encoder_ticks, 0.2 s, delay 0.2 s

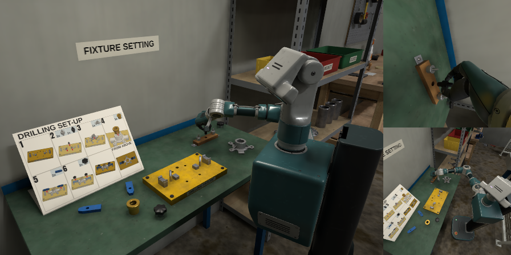R joints 66 76 -66 99 41 -65 17, 569 -492 69, 3 -56 -82, 100 3 1, 7, tips 15 34 124, 16 67 125, 6 45 62, -10 42 56, -22 42 51. Torso joints 620. Base. Camera -58 656 678, 48 -77 -42, -85 -53 0
2795,2918,1293,3174,2511,1303,2244,7,15,34,124,16,67,125,6,45,62,-10,42,56,-22,42,51,620,0,0,2048

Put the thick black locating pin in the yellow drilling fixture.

2814,2940,1315,3240,2553,1302,2194,0,17,49,118,17,53,120,6,45,63,-11,43,56,-21,41,51,620,0,0,2048
